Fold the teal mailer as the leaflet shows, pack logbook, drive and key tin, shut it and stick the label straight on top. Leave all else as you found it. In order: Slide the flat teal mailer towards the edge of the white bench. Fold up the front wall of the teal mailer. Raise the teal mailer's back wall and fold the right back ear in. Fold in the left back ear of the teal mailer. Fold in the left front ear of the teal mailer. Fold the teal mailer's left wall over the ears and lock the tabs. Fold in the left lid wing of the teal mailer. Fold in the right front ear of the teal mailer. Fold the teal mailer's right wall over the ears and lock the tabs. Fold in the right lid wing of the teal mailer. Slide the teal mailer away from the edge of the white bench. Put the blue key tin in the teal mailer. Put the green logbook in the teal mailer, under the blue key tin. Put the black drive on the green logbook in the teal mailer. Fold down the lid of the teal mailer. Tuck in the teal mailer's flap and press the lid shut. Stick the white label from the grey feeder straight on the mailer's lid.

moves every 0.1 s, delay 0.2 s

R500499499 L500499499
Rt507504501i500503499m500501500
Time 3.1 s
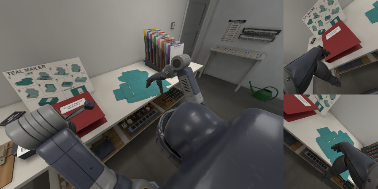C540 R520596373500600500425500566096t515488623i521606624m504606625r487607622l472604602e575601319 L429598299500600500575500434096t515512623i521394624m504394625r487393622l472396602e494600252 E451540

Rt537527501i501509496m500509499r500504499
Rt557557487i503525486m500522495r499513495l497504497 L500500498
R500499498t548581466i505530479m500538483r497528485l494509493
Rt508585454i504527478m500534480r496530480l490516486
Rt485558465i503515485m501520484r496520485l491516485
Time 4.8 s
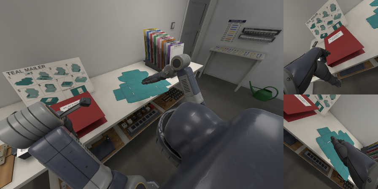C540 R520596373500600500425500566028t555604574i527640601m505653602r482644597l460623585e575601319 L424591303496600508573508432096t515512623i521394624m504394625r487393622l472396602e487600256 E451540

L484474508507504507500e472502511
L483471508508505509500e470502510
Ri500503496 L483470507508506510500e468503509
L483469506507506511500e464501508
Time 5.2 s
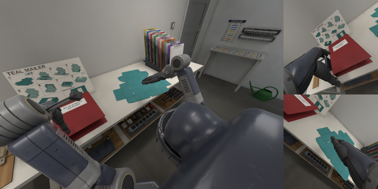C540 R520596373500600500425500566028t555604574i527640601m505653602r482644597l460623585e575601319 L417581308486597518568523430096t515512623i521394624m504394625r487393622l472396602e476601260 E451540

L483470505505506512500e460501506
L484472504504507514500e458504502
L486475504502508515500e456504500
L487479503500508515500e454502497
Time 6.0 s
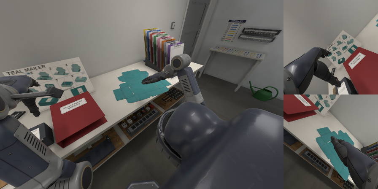C540 R520596373500600500425500566028t555604574i526640601m505653602r482644597l460623585e575601319 L403558313455583532534549420096t515512623i521394624m504394625r487393622l472396602e437602260 E451540

L485504497492507510500e453498477
L483505494493507508500e454497473
L481505490495506505500e455495470
L480503486497504502500e457492467
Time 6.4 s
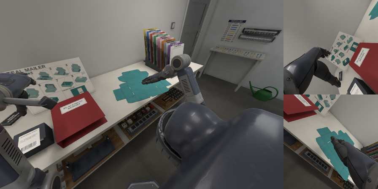C540 R520596373500600500425500566028t555604574i526640601m505653602r482644597l460623585e575602319 L396559313444578528516543411096t515512623i521394624m504394625r487393622l472396602e417601251 E451540

L480503484498503500500e460490464
L481503481499502498500e463489461
L481504478499501496500e466488458
L482506476499500495500e470487456
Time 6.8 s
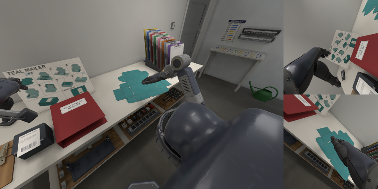C540 R521596373500600500425500566028t555604574i526640601m505653602r482644597l460623585e575602319 L387561307443577527509539408096t515512623i521394624m504394625r487393622l472396602e399597235 E451540

L484510474498499494500e475487454
L485514473497499492500e479487452
L486517471496498491500e484487453
L488519470495497490500e488487453
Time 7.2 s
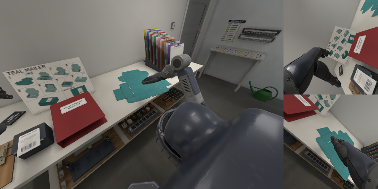C540 R521596373500600500425500566028t555604574i526640601m505653602r482644597l460623585e575602319 L380565297449582524513535407096t515512623i521394624m504394625r487393622l472396602e387591215 E451540

L489519469495497490500e492487454
L491520468495496489500e496489456
L493521468495495488500e499488457
L495520469496494488500e502488460
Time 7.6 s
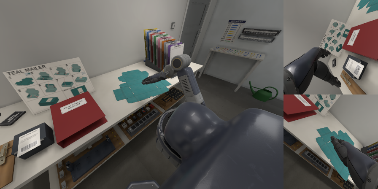C540 R521596373500600500425500566028t555604574i526640601m505653602r482644597l460623585e575602319 L375574284461591516522526406096t515512623i521394624m504394625r487393622l472396602e384586194 E451540

L496519469496494488500e504490463
L498518471496494488500e505491466
L499515473497494489500e507491468
L500513475497494490500e507492474
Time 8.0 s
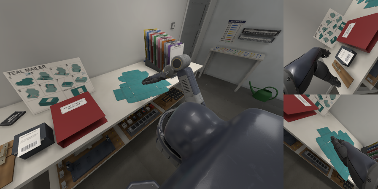C540 R521596373500600500425500566028t555604574i526640601m505653602r482644597l460623585e575602319 L374584270477597507534515407096t515512623i521394624m504394625r487393622l472396602e385581177 E451540

L501512477498495491500e508493477
L502511481498495492500e507494480
L502508484499496493500e507494483
L502507487499497494500e506496486
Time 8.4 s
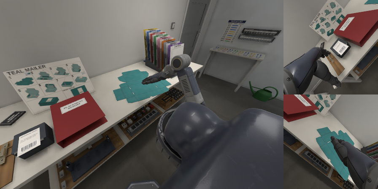C540 R521596373500600500425500566028t555604574i526640601m505653602r482644597l460623585e575602319 L374590260491600502543506410096t515512623i521394624m504394625r487393622l472396602e389578167 E451540

L501505490499497496500e504497491
L501503493499498497500e502498495
hold
hold
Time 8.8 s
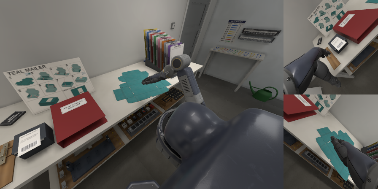C540 R521596373500600500425500566028t555604574i526641601m505653602r482644597l460623585e575602319 L375593255499600500548501412096t515512623i521394624m504394625r487393622l472396602e391577162 E451540

hold
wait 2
L501499498
hold
hold
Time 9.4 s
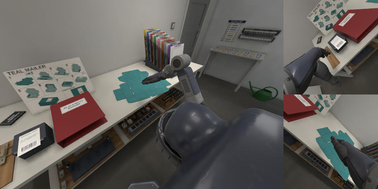C540 R521596373500600500425500566028t555604574i526641601m505653602r482644597l460623585e575601319 L375593255500600500548500412096t515512623i521394624m504394625r487393622l472396602e391577162 E451540

hold
Re505496498
Re515486493
Re522477489
R501499499e522474488
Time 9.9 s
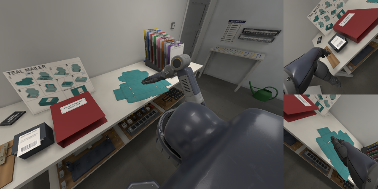C540 R520596373500600500425500566028t555604574i526641601m505653602r482644597l460623585e578599318 L375593254500600500548500412096t515512623i521394624m504394625r487393622l472396602e391577162 E451540

Re521472488
Re518472489
hold
hold
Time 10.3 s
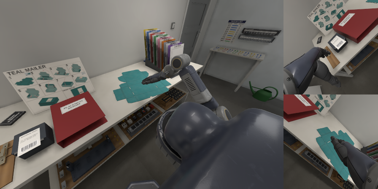C540 R521596373501600500425501566028t555604574i526641601m505653602r482644597l460623585e587587313 L375593255500600500548500412096t515512623i521394624m504394625r487393622l472396602e391577162 E451540

R497500498
R477503494e487512514
R456506489500499500500e474521527
R446507487500498500500e472515530
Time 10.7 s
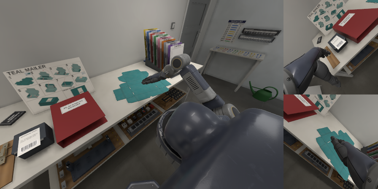C540 R519596373500600500425500566028t555604574i526641600m505653602r482644597l460623585e586588315 L375592255500600500548500412096t515512623i521394624m504394625r487393622l472396602e391577162 E451540

R445506486
R446506485501499500500
R447506486
R447507487500499501500e468493529
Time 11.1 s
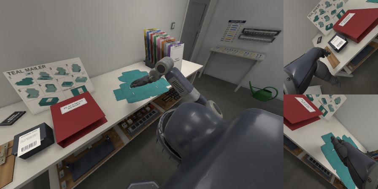C540 R496600367500600500424500565028t555604574i526641600m505653602r482644597l460623585e574591327 L375593255500600500548500412096t515512623i521394624m504394625r487393622l472396602e391577162 E451540

R450507487500498501500e469493526
R469504492
hold
R501499499
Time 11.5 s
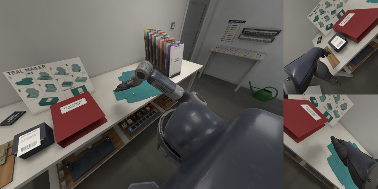C540 R473602362500600500422500563028t555604574i526641600m505653602r482644597l460623585e562588338 L375592254500600500548500412096t515512623i521394624m504394625r487393622l472396602e391577162 E451540

hold
hold
B500495499
B500488496
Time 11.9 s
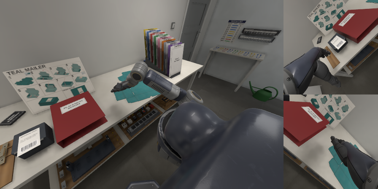C540 R472602362500600500422499563028t555604574i526641600m505653602r482644597l460623585e562588338 L375592254500600500548500412096t515512623i521394624m504394625r487393622l472396602e391577162 E451540

B500479492
B500470489
B500461487
B500454485
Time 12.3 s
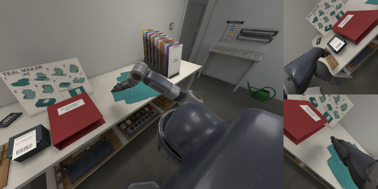C540 R473602362500600501422500563028t555604574i526641600m505653602r482644597l460623585e565588340 L376593255500600500548500412096t515512623i521394624m504394625r487393622l472396602e393577165 E451540

B500448483
B499443481
B499439479
B499436478
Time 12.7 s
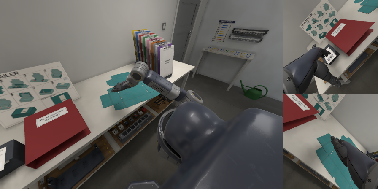C540 R473602362500600500422500563028t555604574i526641600m505653602r482644597l460623585e566588340 L375593255500600500548500412096t515512623i521394624m504394625r487393622l472396602e393577165 E451540

B499433477
B499431477
B499431477
B499433478
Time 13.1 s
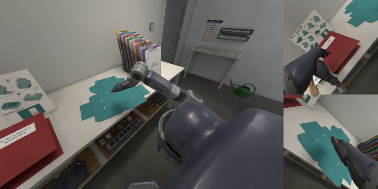C540 R473602362500600500422500563028t555604574i526641600m505653602r482644597l460623585e566588341 L375592254500600500548500412096t515512623i521394624m504394625r487393622l472396602e393577166 E451540

R501499499 B499436478
B499439479
Ri500502497 B500443480
B500448482
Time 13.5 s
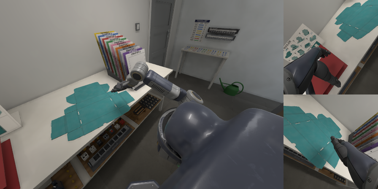C540 R473602362499600500422499563028t555604574i526641600m505653602r482644597l460623585e565588340 L375592254500600500548500412096t515512623i521394624m504394625r487393622l472396602e392577165 E451540

B500455485
B500462488
B500470490
B500478492
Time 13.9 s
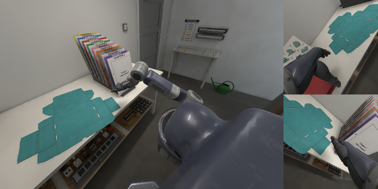C540 R472603362499600500422500563028t555604574i526641601m505653602r482644597l460623585e563588338 L375592254500600499548500412096t515512623i521394624m504394625r487393622l472396602e391577163 E451540

B500487495
hold
hold
B500500500
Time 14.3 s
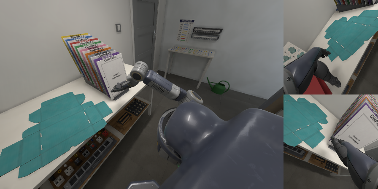C540 R472602361499600500422499563028t555604574i526641601m505653602r482644597l460623585e561588337 L375592254500600500548500412096t515512623i521394624m504394625r487393622l472396602e390577161 E451540

E510500
E534501
E567501
E599502
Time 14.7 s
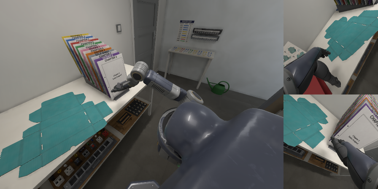C540 R476602362500600500424500565028t555604574i526641601m505653602r482644597l460623585e565588337 L376592257500600500546500411096t515512623i521394624m504394625r487393622l472396602e390577164 E452540

E621502
E628502
E619502
E595502
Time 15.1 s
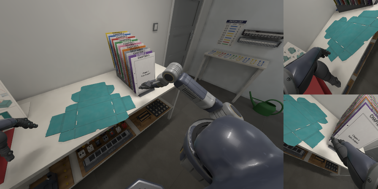C541 R532602361500600500457500590028t555604574i526641601m505653602r482644597l460623585e603588300 L398592306500600500506500400096t515512623i521394624m504394625r487393622l472396602e372576215 E477541

E559501
hold
hold
hold
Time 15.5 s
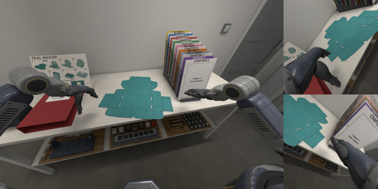C541 R580602338500600500495500600028t555604574i526641601m505653602r482644597l460623585e622588256 L435592338500600500467500406096t515512623i521394624m504394625r487393622l472396602e376576265 E499541

hold
hold
hold
R488508501499499500500 L502506519499501502500
R476517504 L503512538498503504500
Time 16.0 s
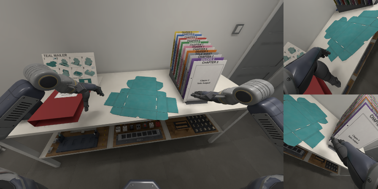C541 R582602337500600500497500600028t555604574i526641601m505653602r482644597l460623585e622588253 L437592340500600500465500406096t515512623i521394624m504394625r487393622l472396602e377576267 E500541

R472520513498499499500 L504515547497504505500
R474517520 L504514547497503505500e518491535
R476514524499499499500 L504514545498503505500e520491533
R478513526 L504513544498503505500e524493534
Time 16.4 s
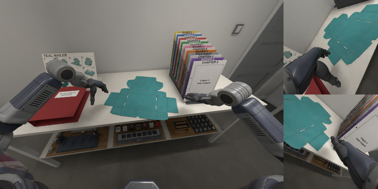C541 R571610342501600498495502600028t555604574i526641601m505653602r482644597l460623585e619590262 L438598358493600495461493408096t515512623i521394624m504394625r487393622l472396602e384574281 E500541

R480512528 L504513545498503505500e527495533
R481511529499499500500 L505514546498504504500e530495532
R481510530 L505514546498504505500e535492533
R482509531 L504514545499503505500
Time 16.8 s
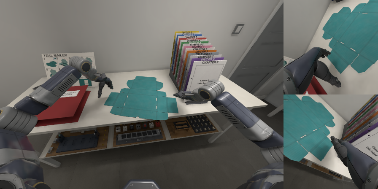C541 R562616354501600496494504600028t555604574i526641601m505653602r482644597l460623585e614589276 L440605378486599491457486411096t515512623i521394624m504394625r487393622l472396602e396571296 E500541

R485507529500500499500 L504512543499503504500
R487506527 L504511540499503504500
R491503519e489495516 L503507527499502503500
L501503511500501502500
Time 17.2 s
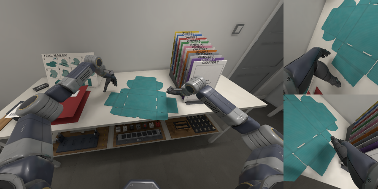C541 R555620368502600495494506600028t555604574i526641601m505653602r482644597l460623585e606588287 L442611397480597488454480414096t515512623i521394624m504394625r487393622l472396602e414568309 E500541

R499499499
hold
R500499499
hold
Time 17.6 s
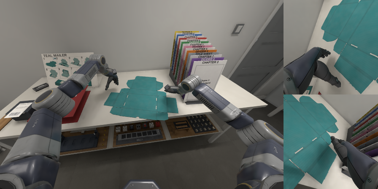C541 R554620370502600495494505600028t555604574i526641601m505653602r482644597l460623585e605587289 L442611400478597488454479414096t515512623i521394624m504394625r487393622l472396602e419567311 E500541

hold
hold
hold
R500516499 L499516499
R500532500 L499532499
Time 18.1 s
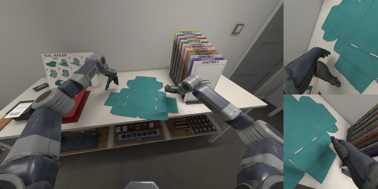C541 R554620370502600495494505600028t555604574i526641600m505653602r482644597l460623585e605587289 L442612400478597488454479414096t515512623i521394624m504394625r487393622l472396602e419567311 E500541

R499533501 L499534499
R499526500500499500500 L499526499
R499521499e498508497 L499520498e501508500
R500516498e499505498 L500516497
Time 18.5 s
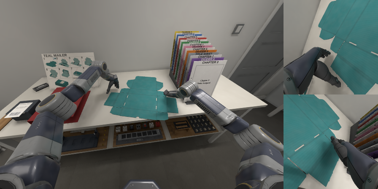C541 R554632370502600495494505600028t555604574i526641600m505653602r482645597l460623585e604594286 L441624400478597488454479414096t515512623i521394624m504394625r487393622l472396602e419574310 E500541

R496508492 L502509490501499500500
R491503486 L502503482
R489502484499498500500i501501498m500499501 L496501473499498500500
R490502485499495500500i502501497 L490501468499496500500
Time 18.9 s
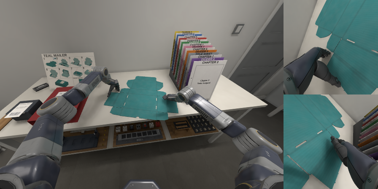C541 R553637369502600496493504600029t555604574i526642598m504654601r482645597l460623585e604596284 L442629398478597489454480413096t515512623i521394624m503393625r487393622l472396602e413577308 E500541

R490501486498494500500 L488501467499495500500e471505480
R490501486498494500500i502501497m500498502 L487501467498494500500m501502501e474503480
R490501486498495500500i502501497 L487501467498494500500e476504479
R491501486499495500500i502501496m501498503 L487501467499495500500
